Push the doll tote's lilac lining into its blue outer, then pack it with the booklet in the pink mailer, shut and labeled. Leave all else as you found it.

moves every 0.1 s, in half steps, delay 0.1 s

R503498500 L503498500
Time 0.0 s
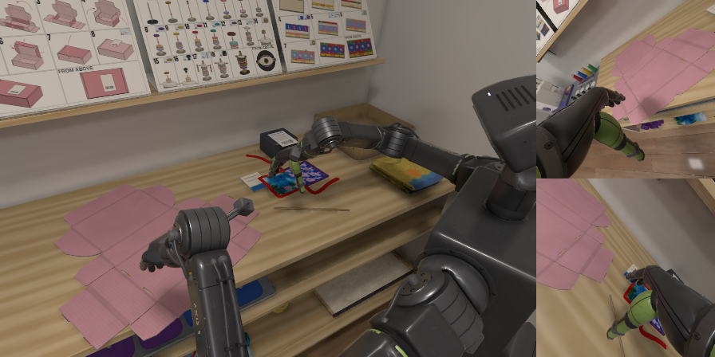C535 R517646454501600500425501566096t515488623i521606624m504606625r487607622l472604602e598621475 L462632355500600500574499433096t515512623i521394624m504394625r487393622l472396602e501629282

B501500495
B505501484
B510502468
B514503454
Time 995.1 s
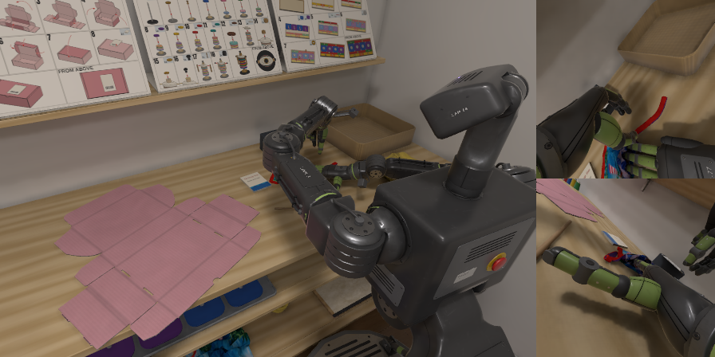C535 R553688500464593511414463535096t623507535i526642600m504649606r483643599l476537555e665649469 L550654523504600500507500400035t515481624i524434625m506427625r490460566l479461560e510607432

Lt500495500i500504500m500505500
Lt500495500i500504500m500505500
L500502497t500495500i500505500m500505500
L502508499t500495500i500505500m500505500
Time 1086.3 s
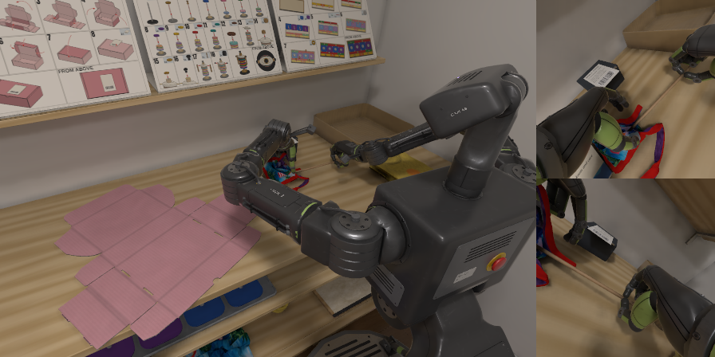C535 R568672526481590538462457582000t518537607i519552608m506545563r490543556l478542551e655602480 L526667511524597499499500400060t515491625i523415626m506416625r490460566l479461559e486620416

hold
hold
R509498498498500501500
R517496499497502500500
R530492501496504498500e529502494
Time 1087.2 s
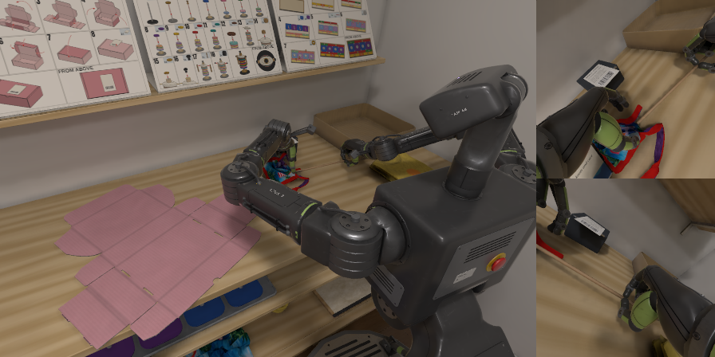C535 R579671526483593534466463586000t518537607i519552608m506545563r490543556l478542551e664603478 L526667511524597499499500400060t515491625i523415626m506416625r490460566l479461559e486620416

R541490468493514501500
R540492461491516502500
R535490455491516502500 L504498499
R527492448493516501500 L510500502501504502500
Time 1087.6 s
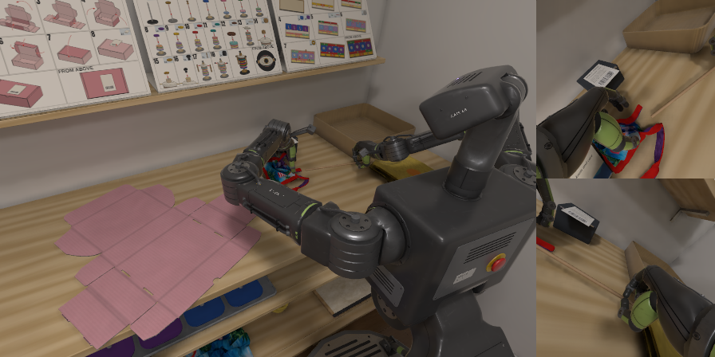C535 R589669517486594530478468592000t518537607i519552608m506545563r490543556l478542551e673601475 L527666511524597499499500400060t515491625i523415626m506416625r490460566l479461559e486620416

R516494445494514502500e506496498 L515504506501506504500
R504496439494514502500e488494505 L522506508501508504500
R494496437497514503500e478496511 L527506511501510504500
R489496434497512503500e468500514 L530508511501510504500
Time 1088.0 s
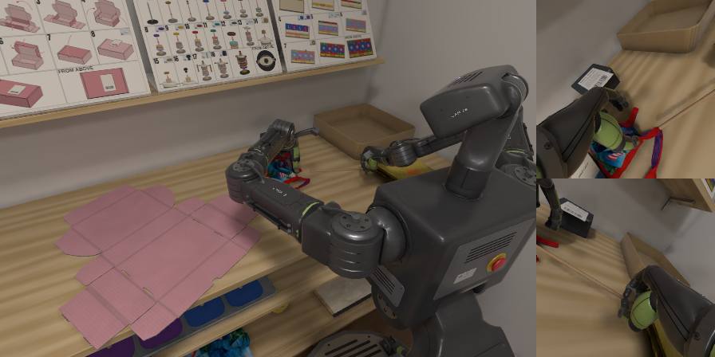C535 R591668506487595528488471595000t518537607i519552608m506545563r490543556l478542551e673601475 L530668513522598499494500400060t515491625i523415626m506416625r490460566l479461559e489620418

R487496435495512504500e459502514 L530508511500510506500
R487496435495512504500 L530508511501510507500
R488498437496512501500 L530512511502510506500
R490496448497510500500 L530508511502508506500
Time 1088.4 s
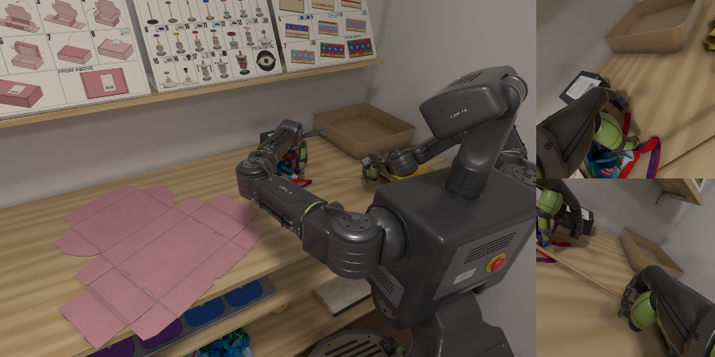C535 R589667491487596526498473596000t518537607i519552608m506545563r490543556l478542551e663602478 L538671516517599498485500401060t515491625i523415626m506416625r490460566l479461559e496621423

R492498460498508501500 L526510509501506504500
R495498475498504501500 L518508506501504504500
L513504503
R499498496 L506500500
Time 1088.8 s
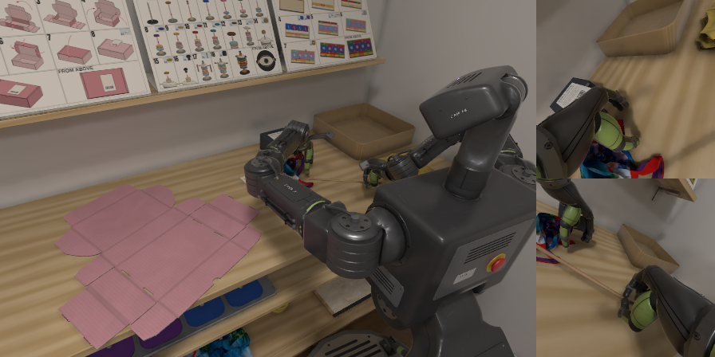C535 R588667485487596526502474597000t518537607i519552608m506545563r490543556l478542551e658603480 L542673518514599497482500402060t515491625i523415626m506416625r490460566l479461559e499622426

L502498499
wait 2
Lt500501500i500499500
Lt500505501i500494501m500496501r500501505l500501501
Lt500513500i499489501m499489501r499499525l501503515
Lt500517499i498484499m498483500r496473550l499490538
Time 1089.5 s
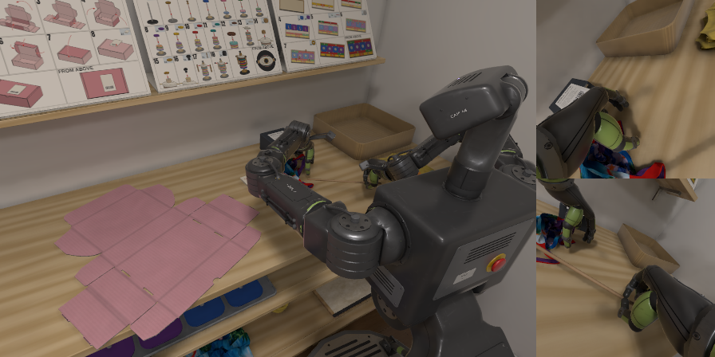C535 R588667485487596526502474597000t518537607i519552608m506545563r490543556l478542551e658603480 L542673518514599497482500402067t515494625i523411626m506413626r490461570l479462560e500622426

Lt500515497i498486497m498483499r496439547l494457546
Lt500509498r498441526l492436526
Li499496499r501467505l493449503
Lr501486498l500479495
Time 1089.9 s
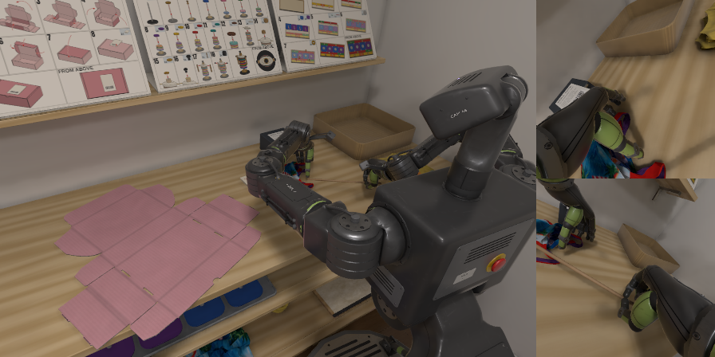C535 R588667485487596526502474597000t518537607i519552608m506545563r490543556l478542551e658603480 L542673518514599497482500402096t515512623i521395624m504395625r487403623l472410609e500622426

Lr500492499l500492496
Lr500494499l500494497
R496498493 L500492497
R493498482496500498500 L500482497
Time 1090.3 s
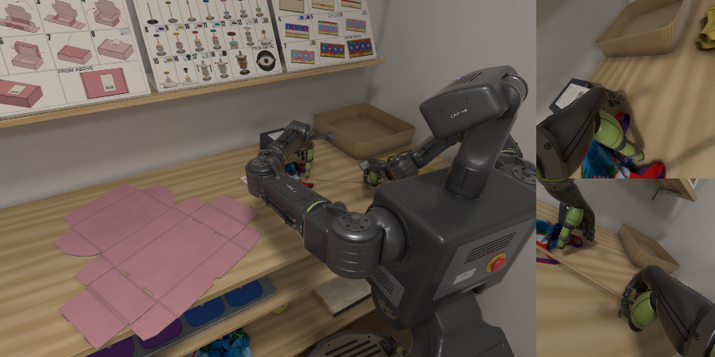C535 R588667485487596526502474597000t518537607i519552608m506545563r490543556l478542551e658603480 L542673518514599497482500402096t515512623i521394624m504394625r487394622l472397603e500622426

R486500468490500498500e473494505 L499468498
R479502450487498497500 L499454498
R473502439486498496500 L500442497
R468504438485498494500 L499436496e497462500
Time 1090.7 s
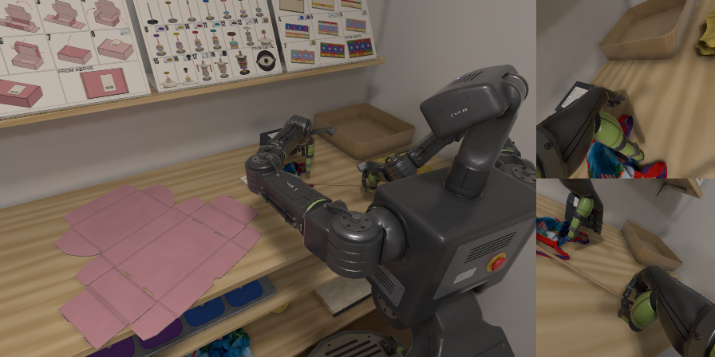C535 R585668478488597520501480598000t518537607i519552608m506545563r490543556l478542551e652602481 L542667519514599498482500402096t515512623i521394624m504394625r487393622l472396602e500619426

R461506447485500497500 L491436489
R452510462486500499500 L479442478500498503500
R445514475487498497500e445506499 L460450465500496506500
R439516483489498499500 L444456453501494507500
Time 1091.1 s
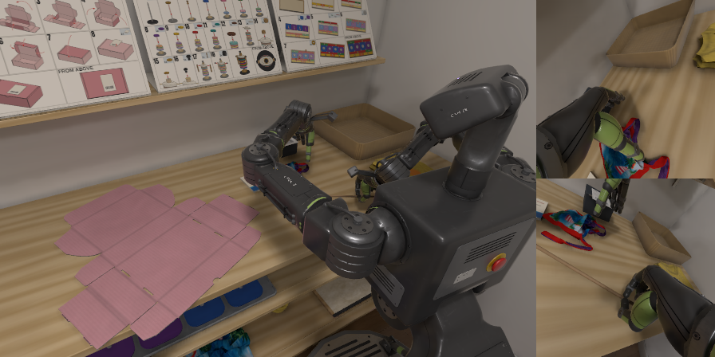C535 R576670467490599509501491600000t518537607i519552608m506545563r490543556l478542551e639605482 L540654516513599498482500402096t515512623i521394624m504394625r487393622l472396602e497612425

R438516489491498502500 L433460442502492509500
R444518492493498501500 L430464436502492509500
R457518492494498502500 L429462437501492510500
R474518493 L430464439499492508500e454476445
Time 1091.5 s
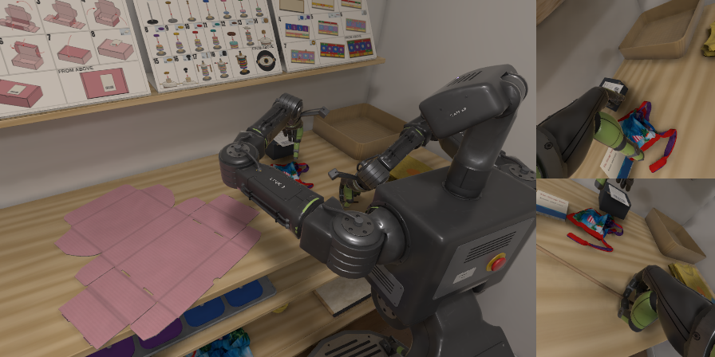C535 R563674464491600501499498600000t518537607i519552608m506545563r490543556l478542551e628608481 L526645505507600500488501401096t515512623i521394624m504394625r487393622l472396602e484607414

R489518499498500504500 L441468445499494508500e462478448
R497518500500500506500 L454474458500496506500e471486456
R503514500 L471484472498498504500
R503510500500500503500 L486492486
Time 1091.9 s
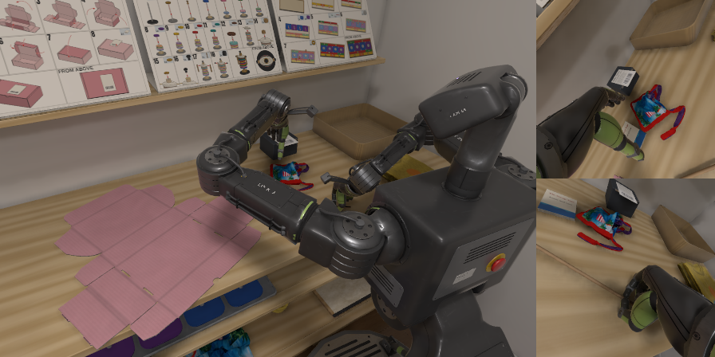C535 R559679463488599500499500600000t518537607i519552608m506545563r490543556l478542551e625611481 L512639493501600501493501400096t515512623i521394624m504394625r487393622l472396602e475603402

R503506500500500503500
L502496499
hold
hold
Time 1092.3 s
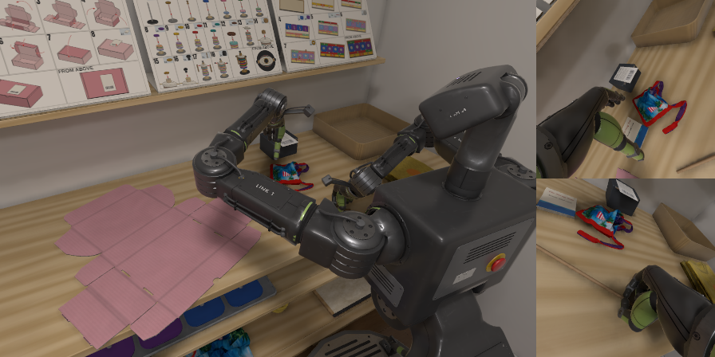C535 R559680464487599500499500600000t518537607i519552608m506545563r490543556l478542551e626613481 L510638492500600500493500400096t515512623i521394624m504394625r487393622l472396602e474602400

hold
hold
hold
L503498500
hold
L503498500
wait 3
Li499500500m500506500r500502500
Li497500500m500533494r500520501l501508504
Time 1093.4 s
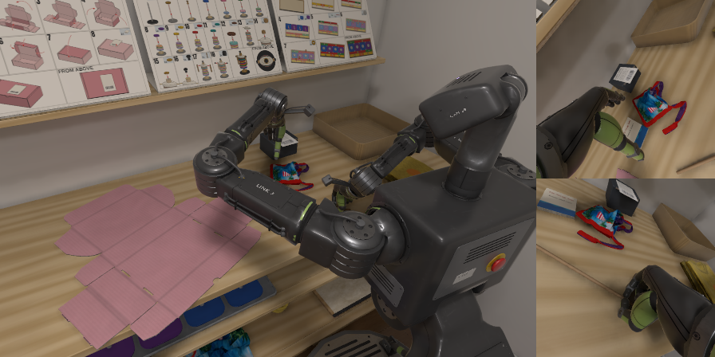C535 R559680464487599500499500600000t518537607i519552608m506545563r490543556l478542551e626613481 L511638492500600500493500400096t515512623i521394624m504394625r487393622l472396602e474602401

Rt499511496 Li496500500m501555473r501552487l503536506
Li496500500m502550457r502561457l507560486
Lm502526462r502540447l506553457
Lr502512461l506524454
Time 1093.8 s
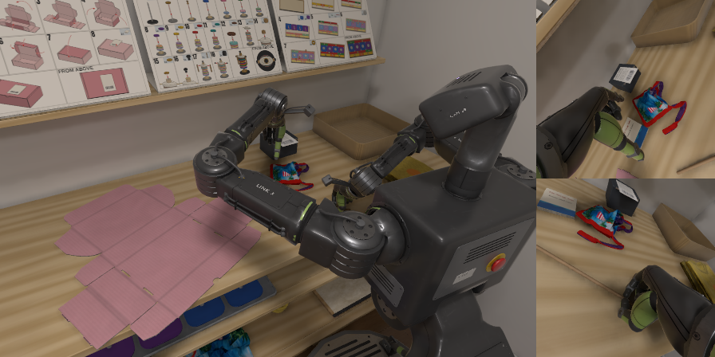C535 R559680464487599500499500600000t518537607i519552608m506545563r490543556l478542551e626613481 L511638492500600500493500400075t515512623i517395624m505449598r488448605l473437607e474602401

Lm500502493
Lm500500494r500500496l500499492
Rt500508497i503487489 Lt500495502i499510502m500500496l500500497
Rt500503499i501495497 Lt500489501i499517499
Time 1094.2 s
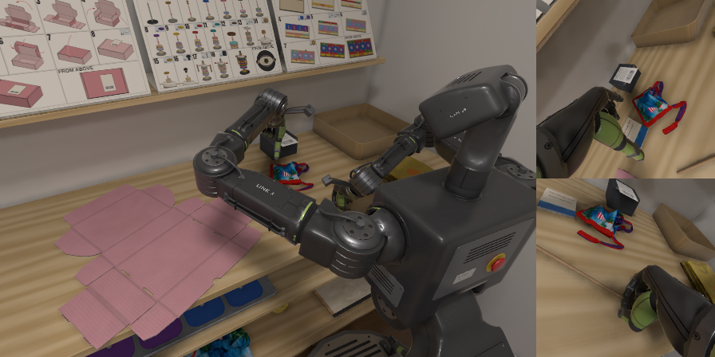C535 R559680463487599500499500600000t518537607i519552608m506545563r490543556l478542551e626613481 L511638492500600500493500400072t515512623i516394624m506457577r490460567l479461561e474602401

Rt500499500i500501500 Lt500488501i500515497l500500499
Rt500497500i500503500 Lt500489500i500512488
Rt500494500i499505500 Li501512484
Rt499483499i498519499m500499505r500498503l501498503 Li501507489
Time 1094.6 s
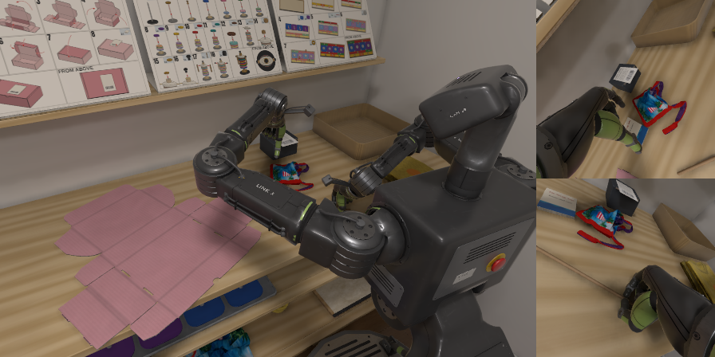C535 R559680463487599500499500600000t518535607i519554608m506545563r490543556l478542551e626613481 L510638492500600500493500400045t515497627i515417617m506456575r490460566l479461560e474602401

Rt498482500i497522499m500500506r500499503l500499503 Lt500499497i501503494
Rt498489500m500500506r500498506l500499504 Lt500494493
Rt499495500m500500505r500499504 Lt501489484i500501499
Rm500499504 Lt501490484
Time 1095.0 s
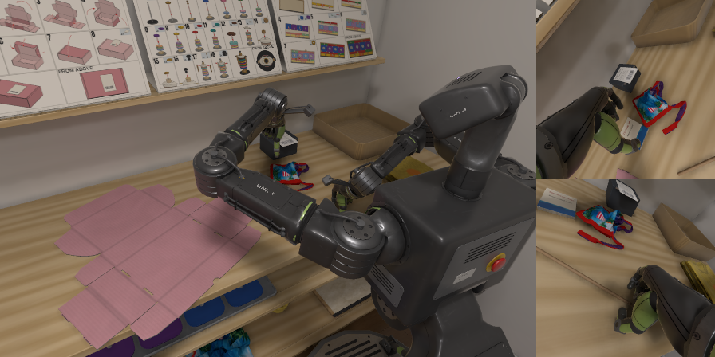C535 R559680463487599500499500600027t516518607i516576607m506545570r490541561l478541555e626613481 L511638492500600500493500400037t516491620i516422608m506456575r490460566l479461560e474602401

Rm500499504r500500502l500500502 Lt501490497i501507498m500500499r500500499l500500499
Rr500500502 Lt499504505i500501500r500500499l501500500
Rr500500502 Lt500501499
Rr500500502l501500501 Lt499494495i500504499m500500498r500500499l500500499
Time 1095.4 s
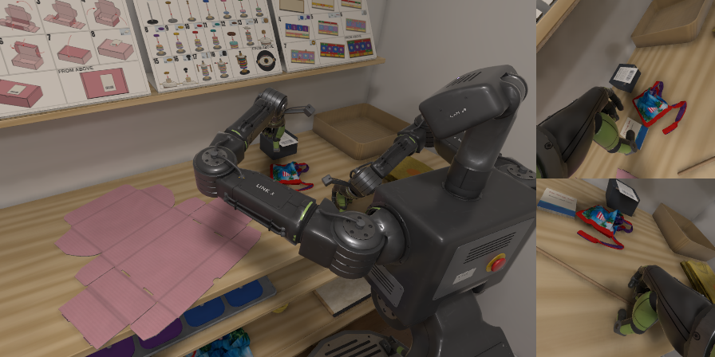C535 R559680463487599500499500600029t516517607i516577607m506544574r490541564l478540557e626613481 L511638492500600500493500400028t516485614i517426607m506456574r490460566l479461559e474602401

Lt500499493i500498500m500500501r500500501l500500501
Lt499499500i500502500m500500501r500499500l500500499
Rl500499501 Lt500503498i499496501r500500501l500500501
R502496499 L500498497
R502494499 L498500494500504500500
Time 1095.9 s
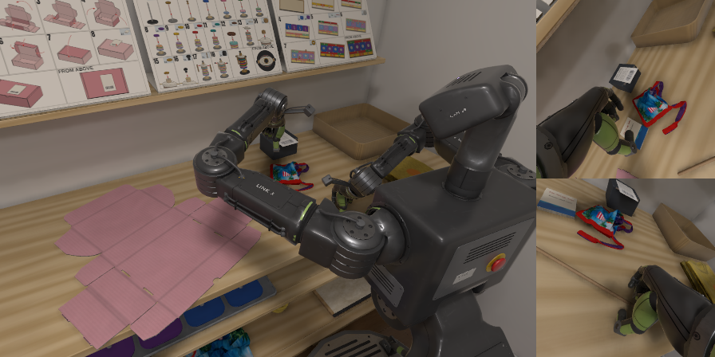C535 R559680463487599500499500600029t516517607i516577607m506544574r490541565l478540559e626613481 L511638492500600500493500400027t516483608i516425607m506456574r490460566l479461559e474602401

R502486499 L491506486498512501500i500499500
R502478499l501500501 L482512479498520501500
R502470499500498500500e502474499 L473516468497528503500
R500466500502496499500e502472499 L465520461495534504500
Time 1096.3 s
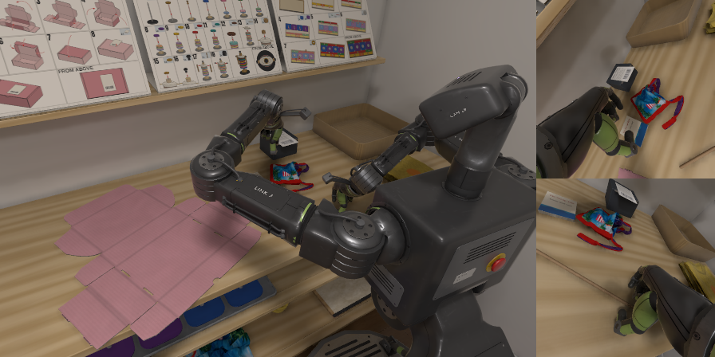C535 R559678463487599500499500600029t516517607i516577607m506544574r490541566l478539559e626611481 L508639489499600499485499401028t516483607i516423607m506456574r490460566l478461560e472604398

R495460504502488496500 L464522460495536504500
R492460506500478494500 L464524460494536502500
R489458512502470496500 L464522460496538501500
R486456514503466495500 L465524461495538504500
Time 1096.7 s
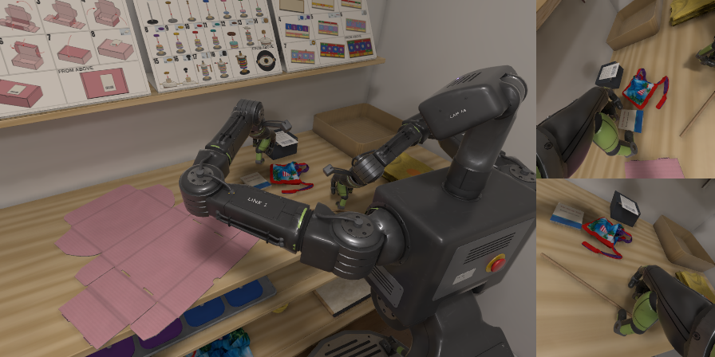C535 R557669465490599499486500599029t516517607i516577607m506544574r490541566l479539560e629603481 L499645480496600496456494410028t516483607i516423607m506456574r490460566l478461560e467610389

R485456513502464493500 L465524461495536504500
R485456513502462493500 L464524460495536504500
R485456513502462493500e523468496 L464524460495538504500
R486456512502464493500e520470496 L464522460495538504500
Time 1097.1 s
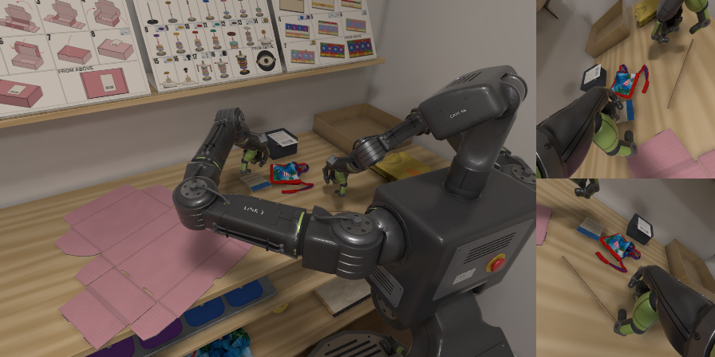C535 R554661468495600499463499593029t516517607i516577607m506544574r490541566l479539560e633598481 L491650472493600495435491424028t516483607i516423607m506456574r490460566l478461560e466612385

R488462513503464495500e521482498 L467522460494536502500
R492472515503462497500e527490498 L469520463494532502500
R496480517502462499500 L477514472497526503500
R498486520500464500500 L485508482498518501500
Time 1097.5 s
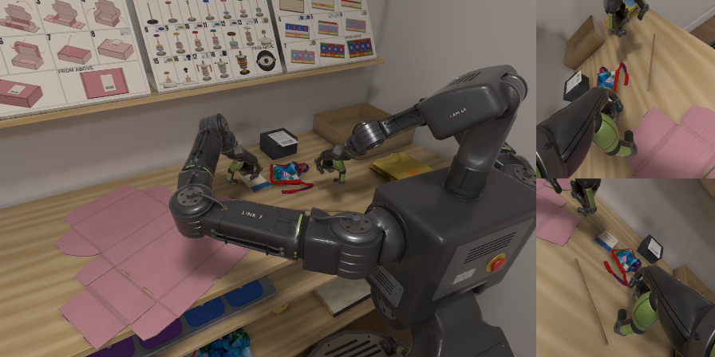C535 R551653471500600500435500576029t516517607i516577607m506544574r490541566l479539560e640593480 L482656463489599493416487447028t516483607i516423607m506456574r490460566l478461560e465615382

R498492520500464500500 L494504490498508501500
R500494518500462500500 L500500497
R500492518501462502500
R500492518501462502500
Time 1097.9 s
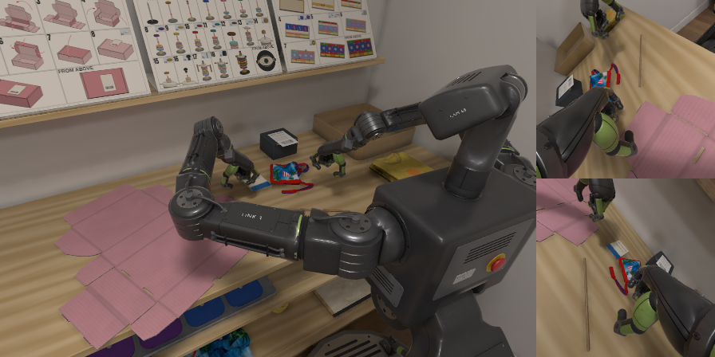C535 R550651475501600499419501558029t516517607i516577607m506544574r490541566l479539560e645595480 L481657461488599494414487452028t516483607i516423607m506456574r490460566l478461560e465615382

R500494518500464500500
R500494521500464500500
R498494520500462500500
R500492518501462502500
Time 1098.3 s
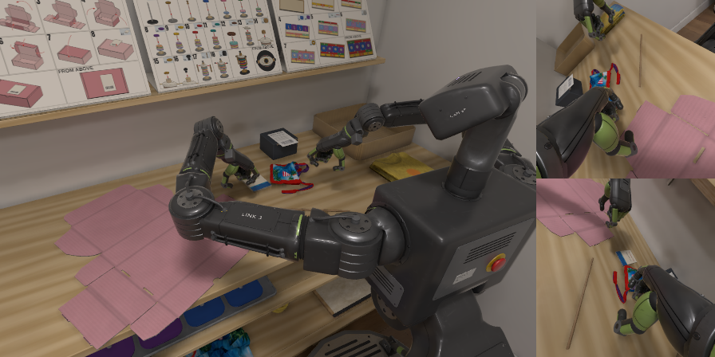C535 R550650480501600499404501530029t516517607i516577607m506544574r490541566l479539560e649599481 L481657461488599493414486451028t516483607i516423607m506456574r490460566l478461560e465615382

R500492518501462502500
R500494518500462500500
R500494518500464500500e487514503
R499494517501468502500e484512503
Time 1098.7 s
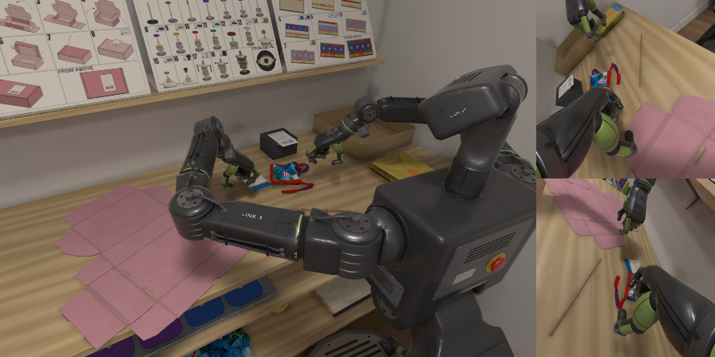C535 R549649484501600499400501505029t516517607i516577607m506544574r490541566l479539560e649602481 L481657461488599493414486451028t516483607i516423607m506456574r490460566l478461560e465615382

R500494513501474502500e484512503
R501496507500482500500
hold
R503498500
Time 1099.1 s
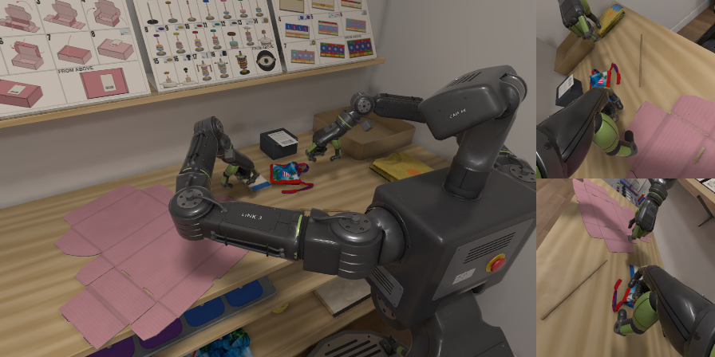C535 R548648487500600499401500484029t516517607i516577607m506544574r490541566l479539560e646605482 L481657461488599493414486451028t516483607i516423607m506456574r490460566l478461560e465615382

hold
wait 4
R504498499
hold
R503498500
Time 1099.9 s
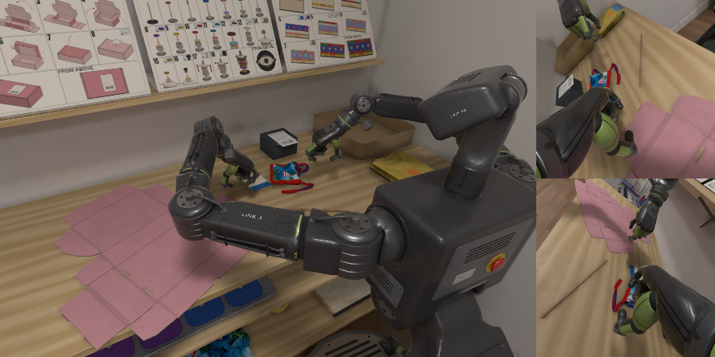C535 R549648487500600499401500484029t516517607i516577607m506544574r490541566l479539560e646605482 L481657461488599493414486451028t516483607i516423607m506456574r490460566l478461560e465615382

hold
hold
Li504507504
hold
Li504513495
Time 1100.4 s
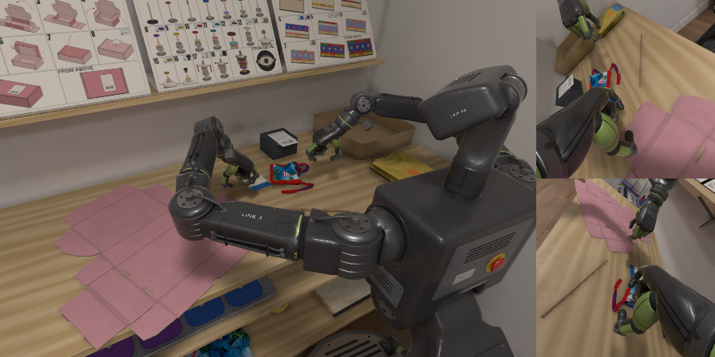C535 R549648487500600499401500484029t516517607i516577607m506544574r490541566l479539560e646605482 L481657461488599493414486451027t516483607i519427610m506456574r490460566l478461560e465615382

Li503513494
Li502513493
Li500511492
Li499511492
